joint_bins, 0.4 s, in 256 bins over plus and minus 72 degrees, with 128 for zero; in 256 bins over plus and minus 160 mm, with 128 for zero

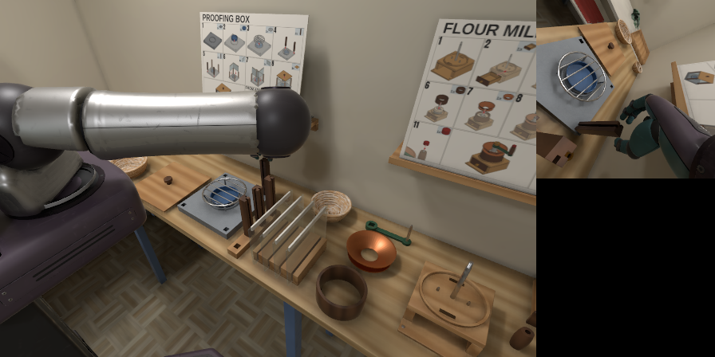R joints 50 94 68 85 -57 33 -88, 617 36 194, 41 0 -91, -3 100 -1, 34, tips 15 22 125, 24 71 126, 6 71 125, -10 40 66, -21 39 60. Torso joints 974. Base. Camera -16 -493 702, 63 51 -59, 59 -80 -6

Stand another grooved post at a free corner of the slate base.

150 120 122 154 125 119 130 91 128 128 128 128 128 128 128 128 128 128 128 128 128 128 128 128 128 128 128
